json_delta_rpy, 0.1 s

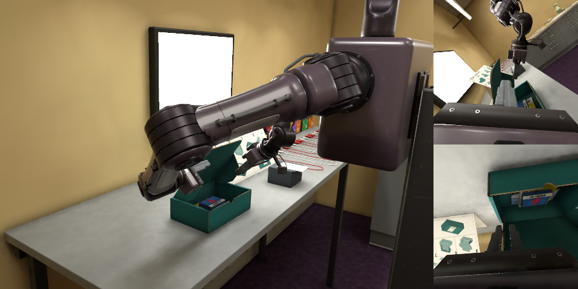R 478 -115 1065, 71 0 -71, 3 100 3, 15. L 472 95 1137, 1 -100 0, -72 -1 -69, 0. Base. Camera -176 902 1474, 58 -77 -25, -79 -61 3

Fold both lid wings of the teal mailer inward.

{"right": {"position": {"x": -9.3, "y": -6.8, "z": 10.6}, "rotation": {"roll": 1.4, "pitch": 0.5, "yaw": -1.3}}, "left": {"position": {"x": -0.4, "y": -0.3, "z": 0.2}}}
